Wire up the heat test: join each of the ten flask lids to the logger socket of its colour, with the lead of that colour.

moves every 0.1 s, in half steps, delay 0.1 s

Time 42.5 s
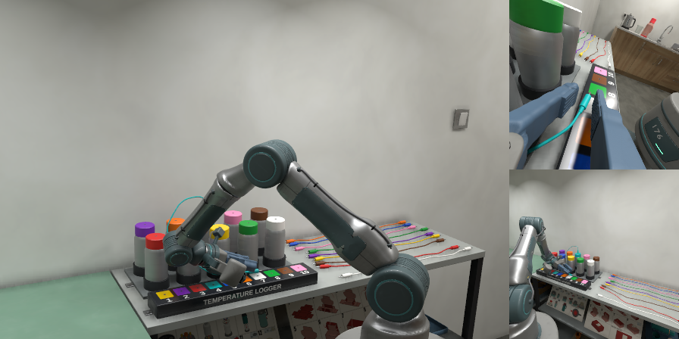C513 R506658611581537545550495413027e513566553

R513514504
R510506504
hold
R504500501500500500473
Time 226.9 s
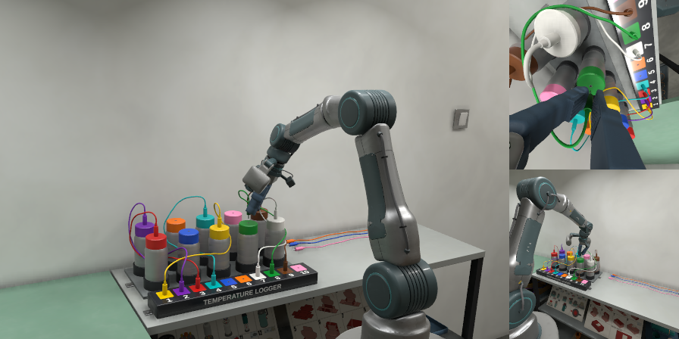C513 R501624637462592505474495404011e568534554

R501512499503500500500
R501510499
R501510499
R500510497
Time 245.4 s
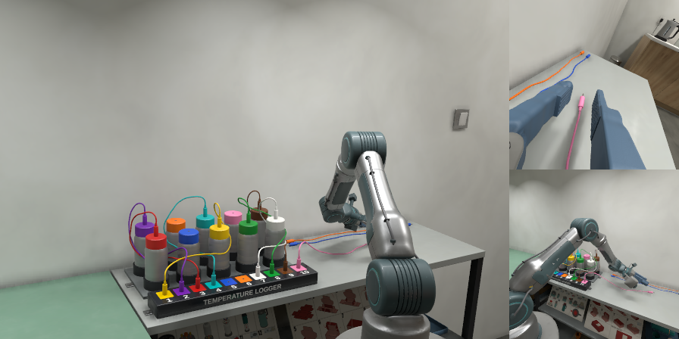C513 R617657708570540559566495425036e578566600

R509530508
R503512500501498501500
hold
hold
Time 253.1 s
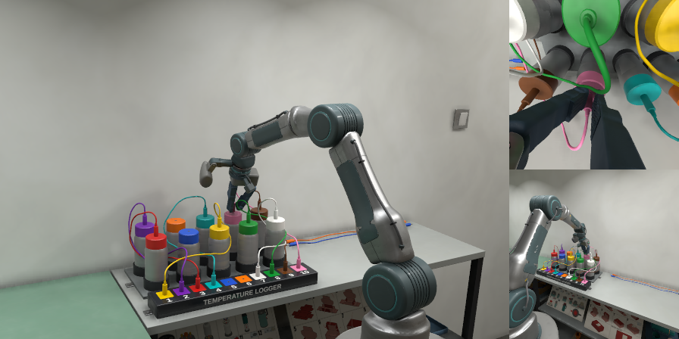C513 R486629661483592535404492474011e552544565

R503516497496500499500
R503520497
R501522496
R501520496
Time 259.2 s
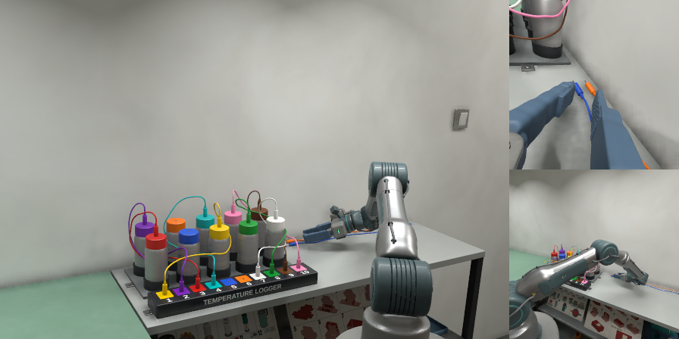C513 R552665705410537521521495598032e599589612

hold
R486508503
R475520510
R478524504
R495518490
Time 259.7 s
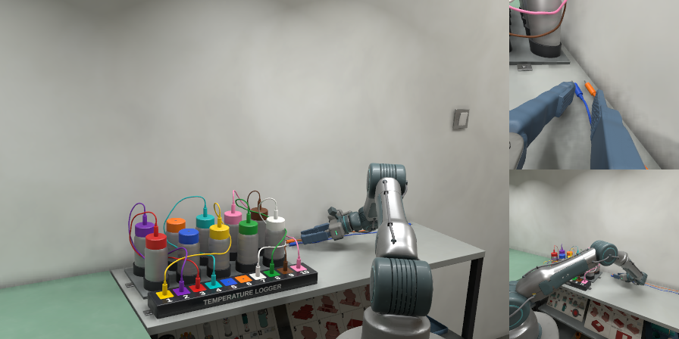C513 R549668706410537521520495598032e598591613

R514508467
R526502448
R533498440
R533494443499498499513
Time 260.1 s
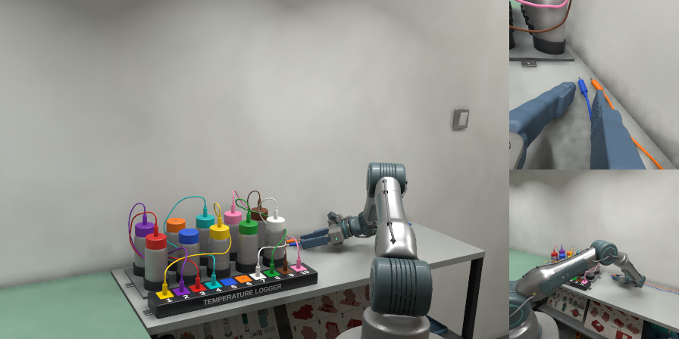C513 R550670701410537522521495598031e599588612

R525480463500494500500
R513464485500486500500
R515468498500470500500
R523480499500458500500
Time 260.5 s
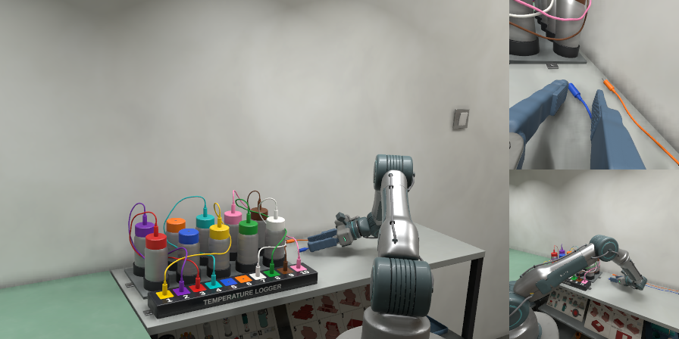C513 R556667693409537518517495598044e602583609

R525492499500458500500
R518492498500468500500
R510494495501482501500
hold
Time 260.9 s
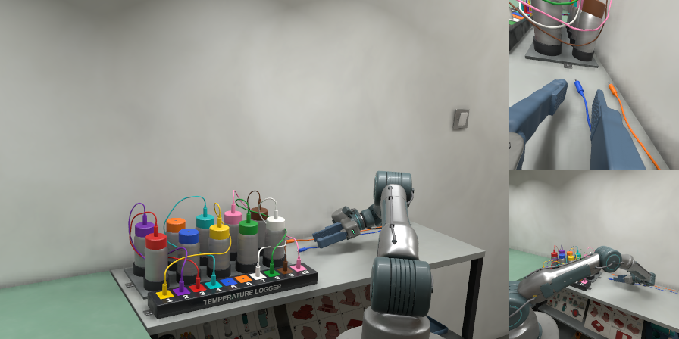C513 R560665694408538493490495599044e604598615

hold
R499496499500500500500
R499496499
hold
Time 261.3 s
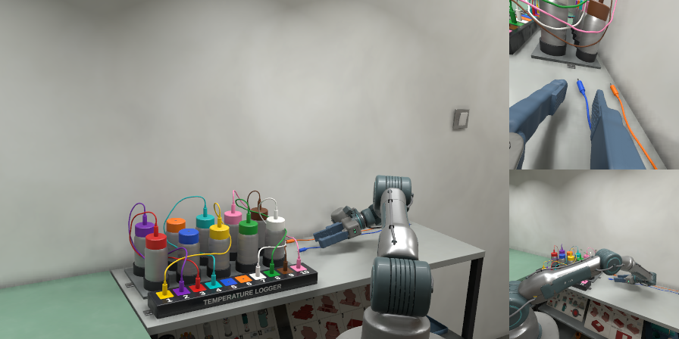C513 R561664694408537490487495599044e604600615

R497496494500500500491
R485498487500494500500
R468498479500488500500
R455500472500484500500
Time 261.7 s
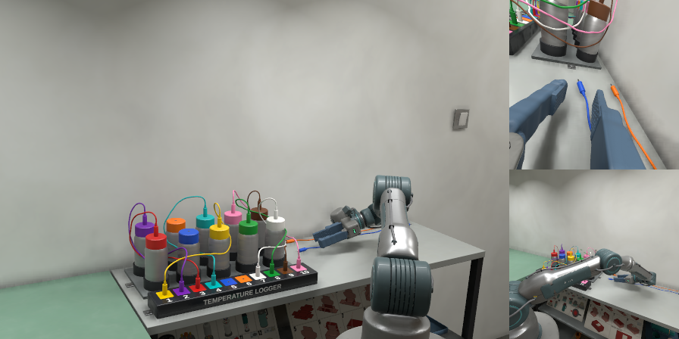C513 R559664693408537489486495599044e603600616

R452502470500482500495
R456510474500486500500
R464518483500492500500
R476518491500496500500
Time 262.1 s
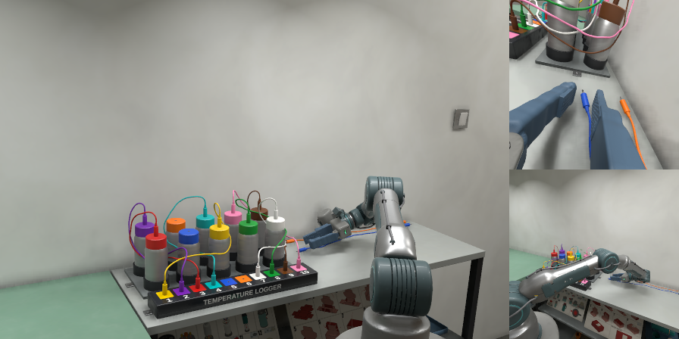C513 R550666688410537478475495597031e598601617

R483516495
R487512496
R488510495
R493506496
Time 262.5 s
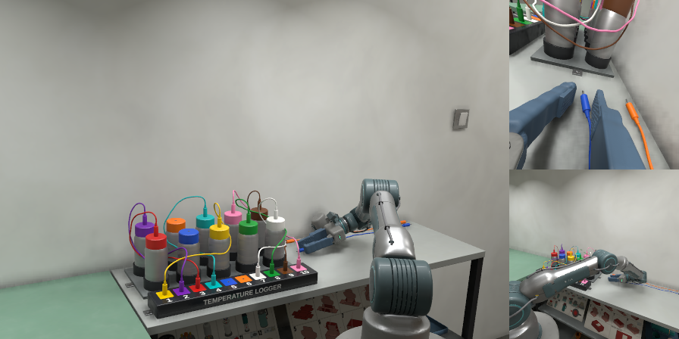C513 R546670687410537477473495596031e595603618

hold
R497502497501500501470
hold
hold
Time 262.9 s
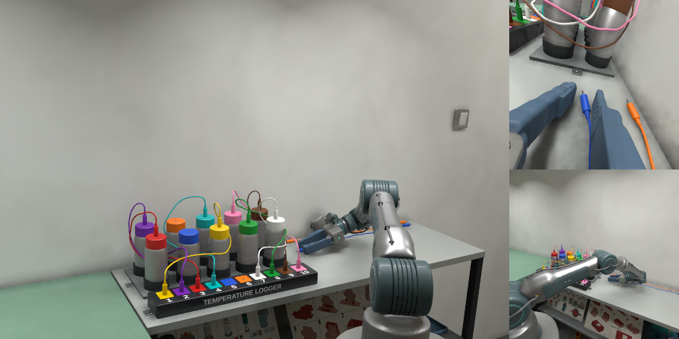C513 R545670687410537476473495596030e595604618

hold
hold
hold
hold
hold
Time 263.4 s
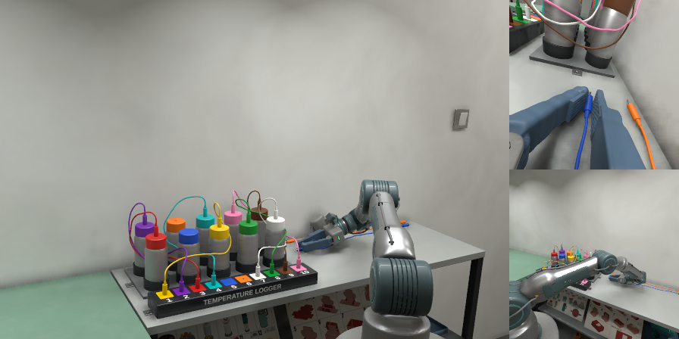C513 R545670687410537476473495596011e595604618

R501474499501502499500
R508444497501506499500
R521408492503510494500
R532388486502512491500
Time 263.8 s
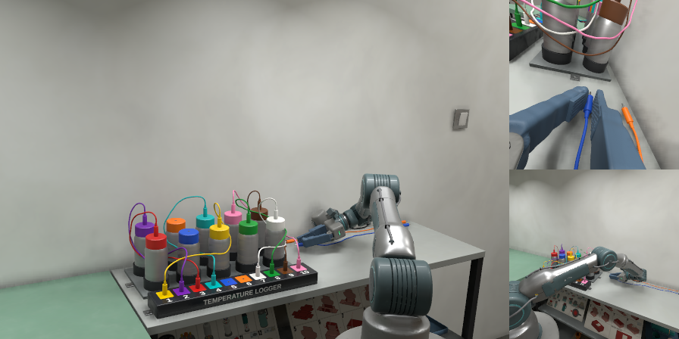C513 R546664687410538479476495597011e595599616

R537376483504512490500
R540374477502512489500
R540374468502510486500
R541374461504508484500
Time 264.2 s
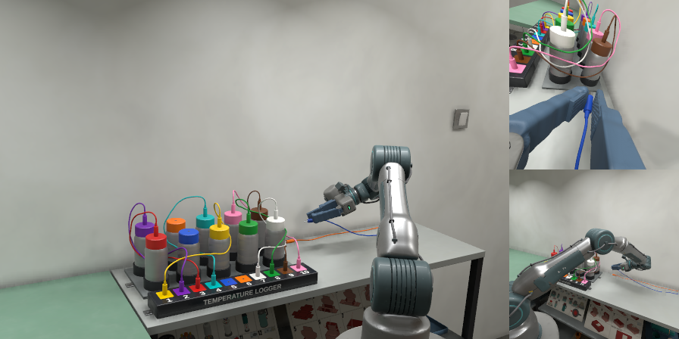C513 R554639683411545489485494599011e598576606

R537378450505504480500
R533382440505500477500
R525390425504492474500
R519400411507486471500
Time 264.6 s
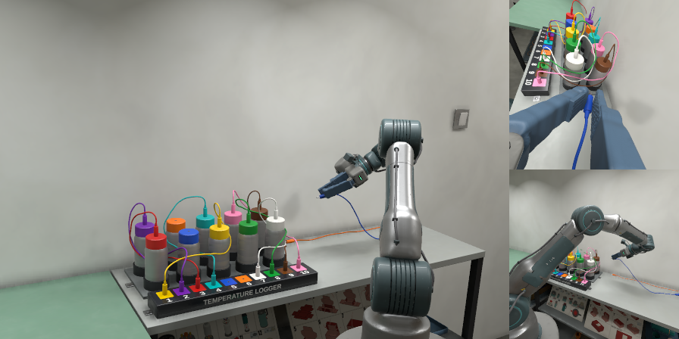C513 R561615673419558493487493599011e598555589

R509414395508476467500
R499426383511468464500
R489446376514460461500
R480460371517456461500
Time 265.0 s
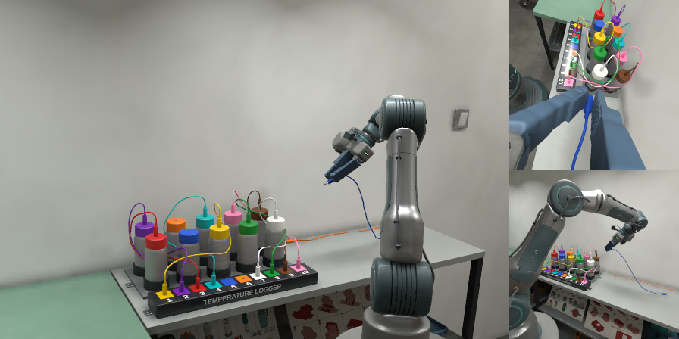C513 R563598651436576486468491594011e593540570

R473474372517452464500
R469484377520452467500
R465496384521450471500
R459504387524450473500
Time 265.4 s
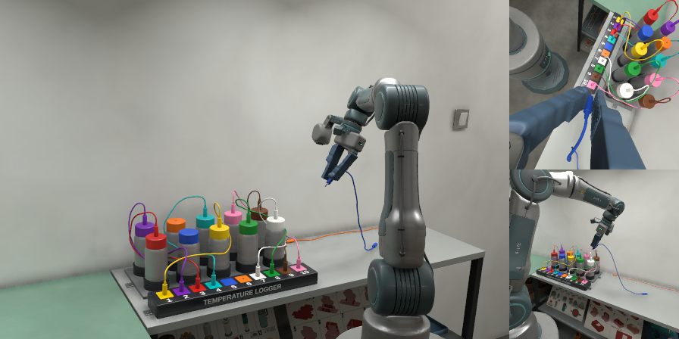C513 R557594626463591481437491577011e586530547

R454512396526450475500
R450516400527450479500
R445522409529450483500
R439530415529452486500
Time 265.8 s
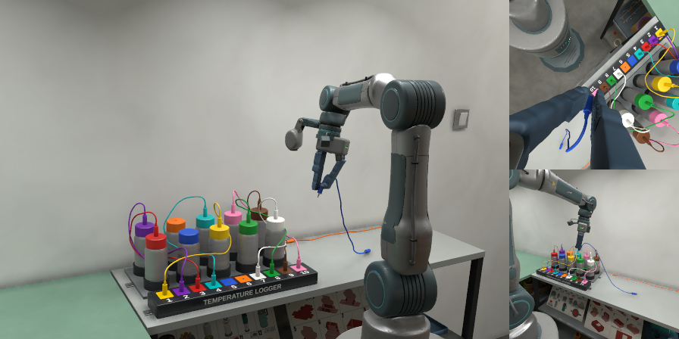C513 R547597605486598490413492548011e585526524

R432538427528450490500
R424544438528450493500
R413554453528450496500
R404564466528450499500
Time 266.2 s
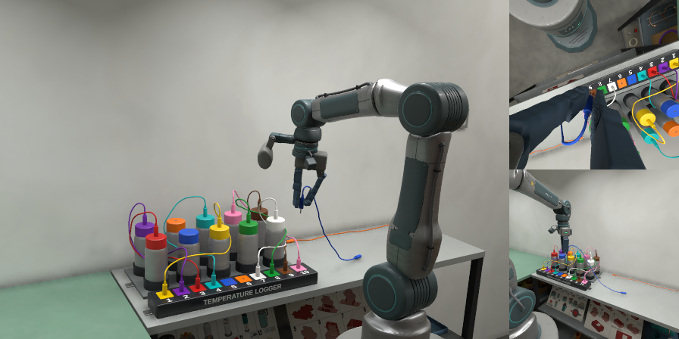C513 R532606591495600508401494513011e592527512

R397572482526452502500
R395576496524456503500
R397582509520460505500
R400586514517464505500
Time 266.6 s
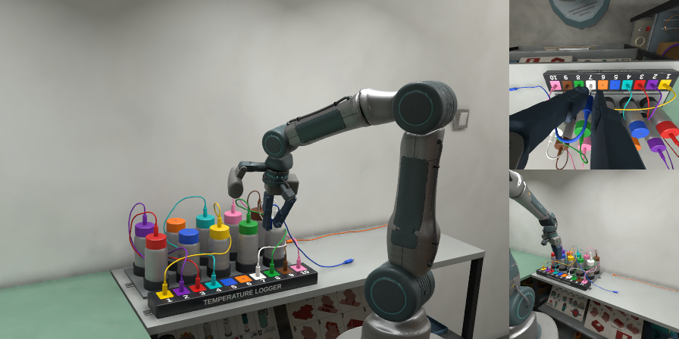C513 R511621588490597524403496478011e589526517

R408592521514468505500
R416594526513472506500
R432592527509478505500
R452586523506486505500
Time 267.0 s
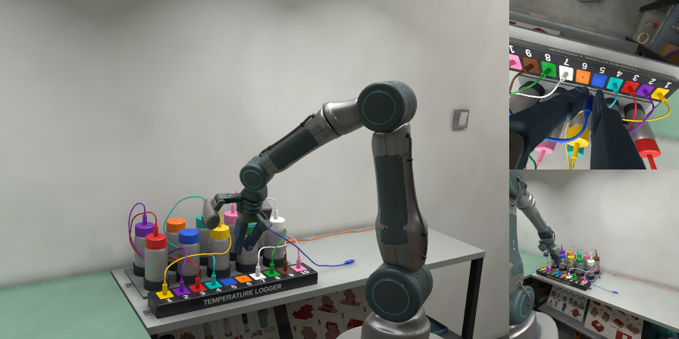C513 R492640592482594530410497456011e573527528

R472572515504492504500
R488554508
R497530503
R500510503
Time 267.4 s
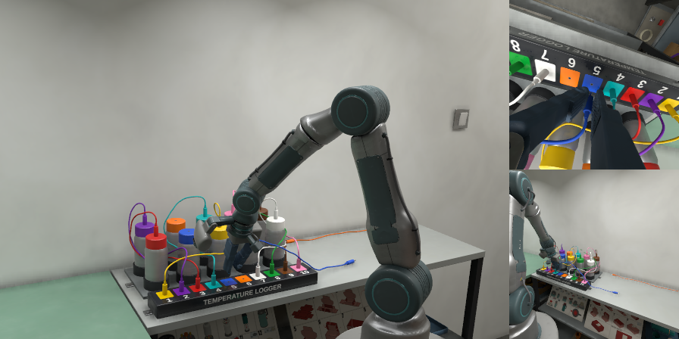C513 R486654595479592532413496451011e561531535

hold
hold
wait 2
R503498503
R504498504
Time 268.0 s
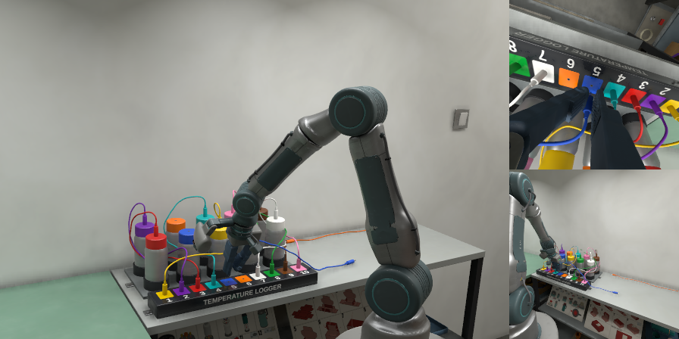C513 R486654595479592532413496452011e559531536

hold
R503498500
hold
hold
R500510497
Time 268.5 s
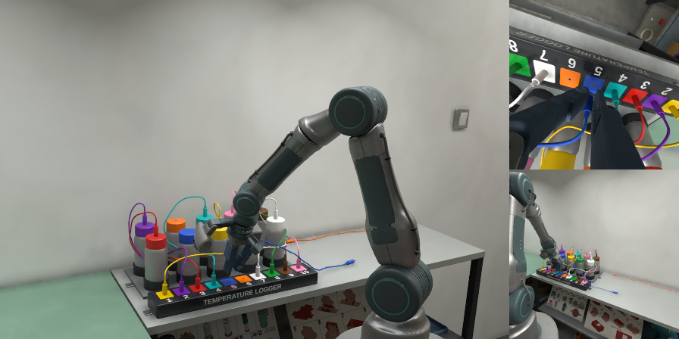C513 R487655596479592532413496452011e559531536

R498520496500500497500
R498522496
R500514497
R501510499
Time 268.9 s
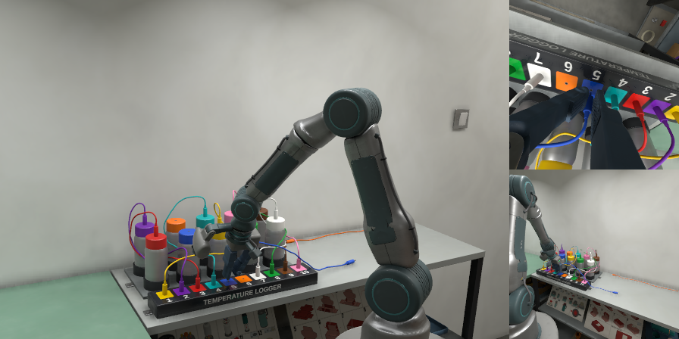C513 R486659595480593531413498452011e557532538

R503510500
R503512500
R501512499
hold
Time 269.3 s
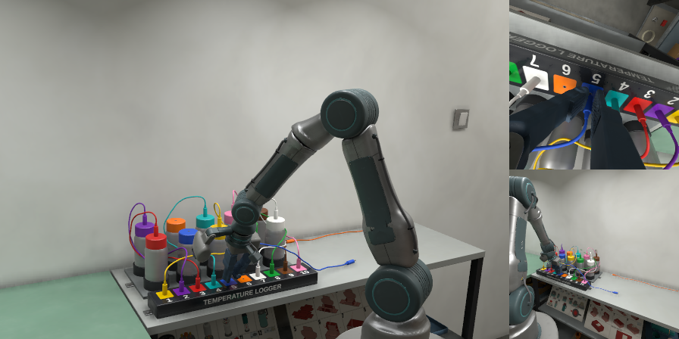C513 R486661595480593531413497452011e555533539

R501502499
hold
hold
R504502496491500495500
R505502494483500489500
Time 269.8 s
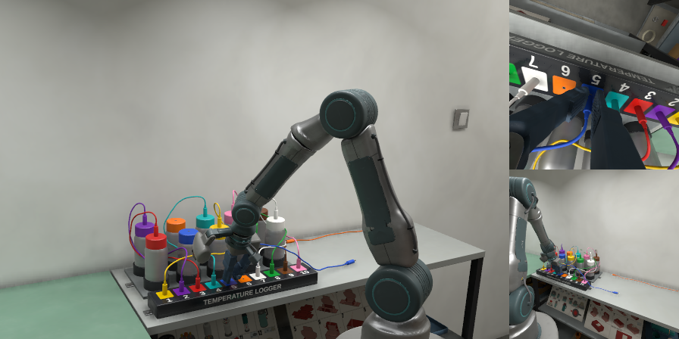C513 R486661595480593531413498452011e555533539

R505506491477500487500
R505508494477498487500
R504514496484498491500
R503518497
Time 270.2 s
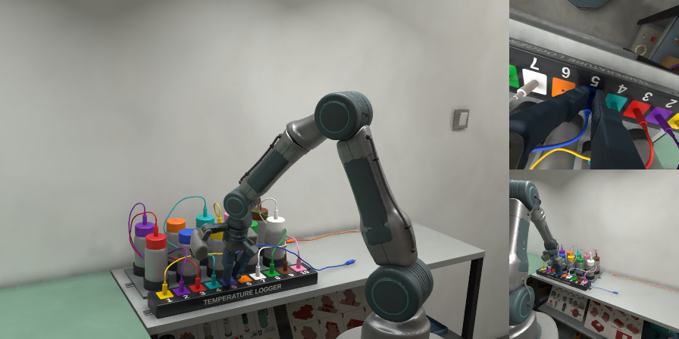C513 R486662594488598518413498451010e552535542

R503522497
R503520497497500500500
R503522497
hold
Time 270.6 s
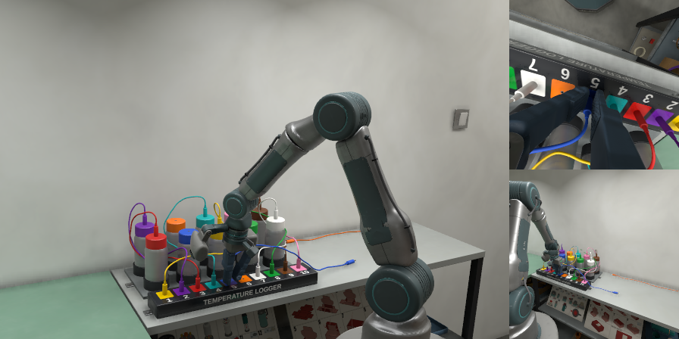C513 R487663594487598518413498451010e551535543

hold
hold
R501510499
R501502499
R501498499
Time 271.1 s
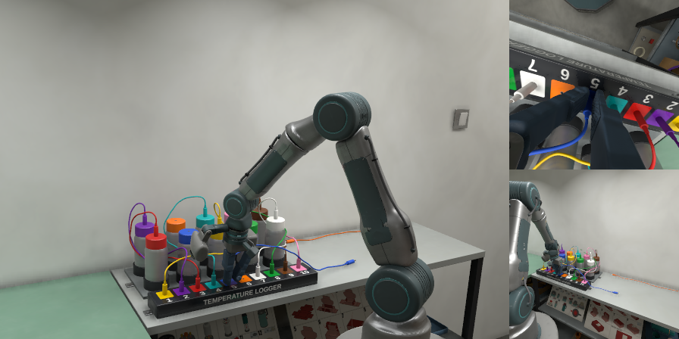C513 R487663594488598517413498451010e551535543

R501494499
hold
hold
R501494499500500500512
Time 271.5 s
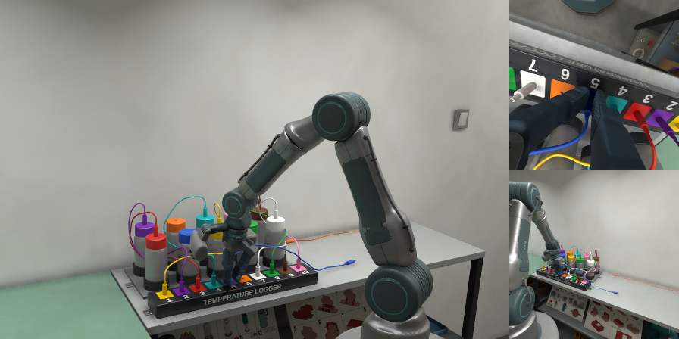C513 R487663594489598516413498451010e552535543

hold
hold
hold
hold
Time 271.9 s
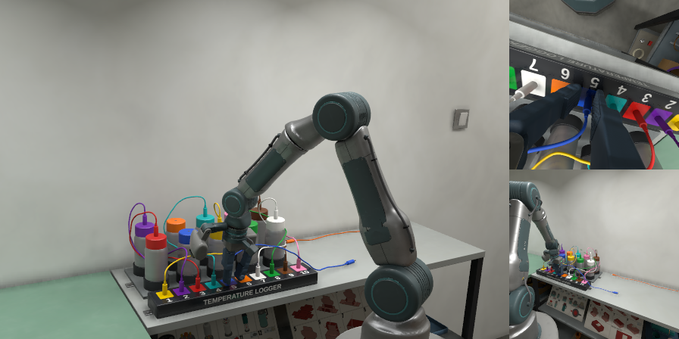C513 R487662594489598516413498451022e552535543

hold
R504494496
R509476487499498499500
R516452479496494499500
R522420482490484496500
R528398493484474491517
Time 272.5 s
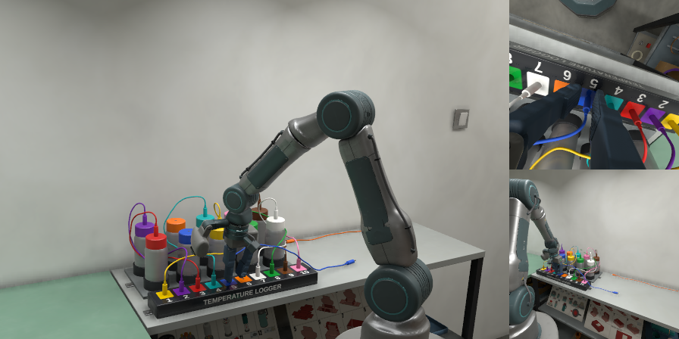C513 R488658592489598514414498450022e555533541

R537388510478464485500
R546392523474456481500
R557404536472452477500
R567418542473452476500
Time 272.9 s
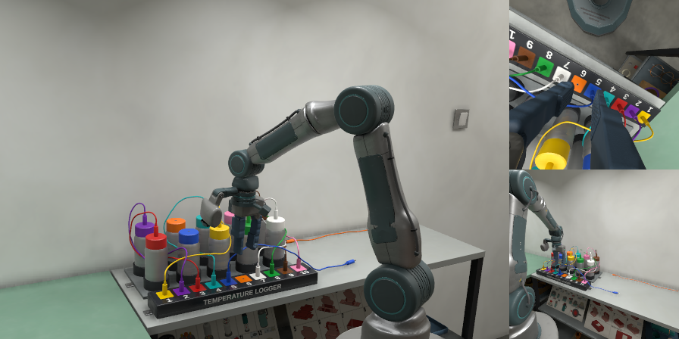C513 R495636593496600499428497431039e563531538

R581436547476454473500
R594448548480454471500
R603462550483454468500
R610470552487452467500
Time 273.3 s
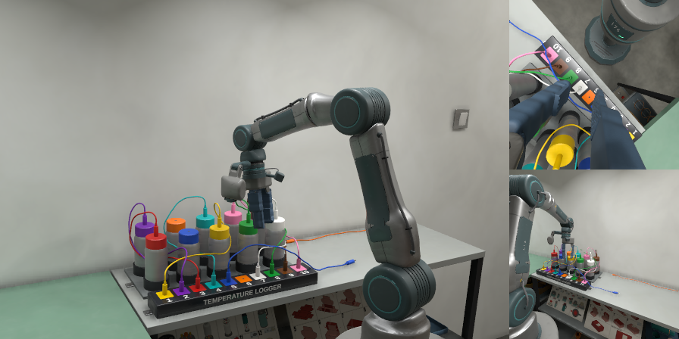C513 R511623602516597484453494412039e562533545

R616482554488452465500
R619488557491452465500
R620496558495454463500
R619504557500452465500
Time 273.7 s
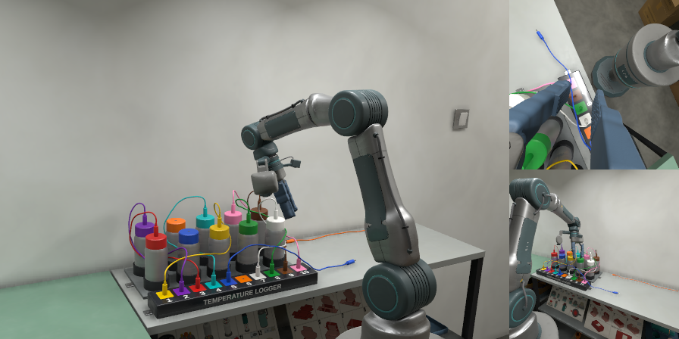C513 R534618613542590486484493402039e562534550

R617512555501452466500
R615518558504452466500
R609526559507452466500
R600532559510450468500
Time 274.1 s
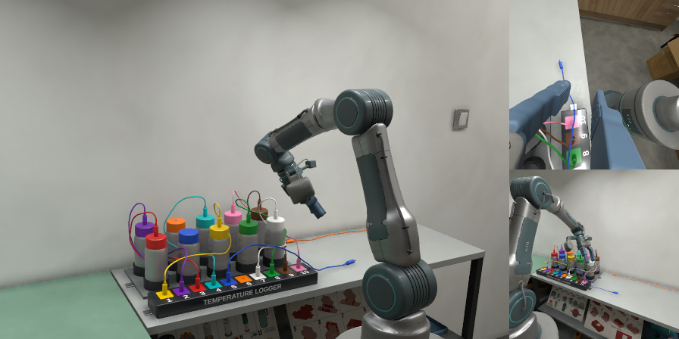C513 R558621625564577504515493401039e565533550

R590542558514450470500
R579552559516452471500
R565564559516452474500
R554574560517450475500
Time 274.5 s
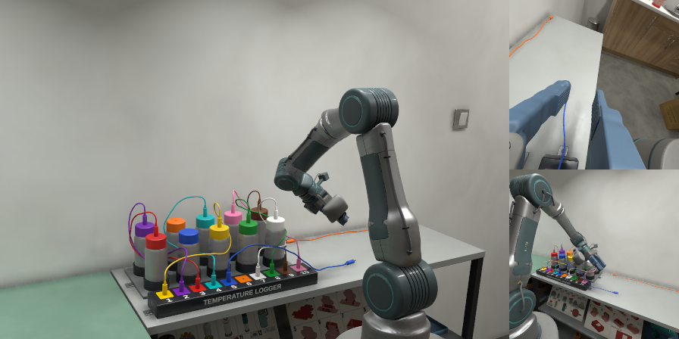C513 R577629637572560533545494411039e568533550

R539590558519450479500
R527602554518454484500
R515602546514462488500
R509592535511472491500
